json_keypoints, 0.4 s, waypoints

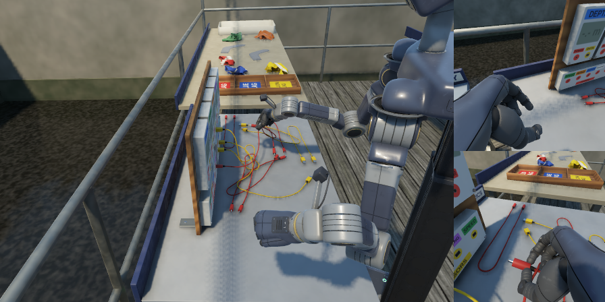R 606 -212 125, 55 18 -82, 35 -93 3, 2, tips 19 33 107, 18 55 109, 7 43 64, -9 41 57, -21 40 52. L 298 462 244, 23 -57 -79, -94 -34 -3, 15, tips 15 -26 124, 15 -68 126, 7 -43 74, -10 -40 66, -22 -39 59. Base. Camera 125 1006 809, 40 -75 -53, -89 -45 -3
{"right": {"points": [540.4, -233.1, 223.0, 602.5, -201.7, 124.6, 610.1, -221.9, 125.4], "thumb": [18.9, 32.7, 107.4], "index": [18.4, 55.2, 109.4], "middle": [6.6, 43.5, 64.0], "ring": [-9.4, 40.9, 57.4], "little": [-21.2, 40.3, 51.6]}, "left": {"points": [270.3, 530.9, 338.8, 282.1, 456.6, 243.8, 314.5, 468.4, 244.9], "thumb": [15.3, -25.9, 124.5], "index": [15.2, -67.5, 125.6], "middle": [6.6, -43.3, 73.9], "ring": [-9.7, -40.3, 66.1], "little": [-21.7, -39.2, 59.3]}, "base": [0.0, 0.0, 0.000]}

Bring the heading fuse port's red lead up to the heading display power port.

{"right": {"points": [539.8, -170.6, 296.5, 598.6, -142.5, 195.2, 605.2, -161.3, 195.8], "thumb": [18.8, 42.2, 101.8], "index": [21.0, 43.4, 102.5], "middle": [6.6, 43.9, 63.4], "ring": [-10.3, 42.8, 55.7], "little": [-21.1, 41.0, 50.9]}, "left": {"points": [270.3, 531.2, 338.6, 282.0, 456.8, 243.6, 314.7, 468.7, 244.7], "thumb": [15.2, -25.7, 124.6], "index": [15.1, -67.2, 125.6], "middle": [6.5, -43.3, 74.1], "ring": [-9.8, -40.3, 66.0], "little": [-21.3, -39.5, 58.4]}, "base": [0.1, 0.1, 0.000]}
